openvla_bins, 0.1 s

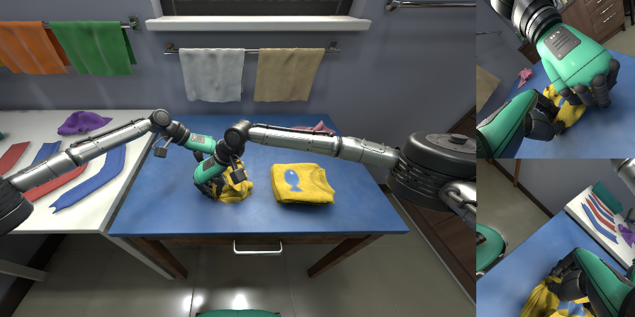R -73 106 518, 12 69 71, -99 17 1, 3, tips 15 35 125, 22 53 126, 1 53 126, -13 48 122, -28 49 109. L -91 28 595, 13 69 71, -99 15 3, 1, tips 20 -37 125, 23 -55 126, 6 -50 127, -12 -46 122, -28 -49 109. Base. Head 0 33. Camera 1217, 0 -70 -71

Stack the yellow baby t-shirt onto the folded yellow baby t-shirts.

128 125 125 128 127 130 0 128 128 128 128 128 128 128 128 128 128 128 128 128 128 128 128 126 125 128 128 128 0 128 128 128 128 128 128 128 128 128 128 128 128 128 128 128 128 128 128 128 128
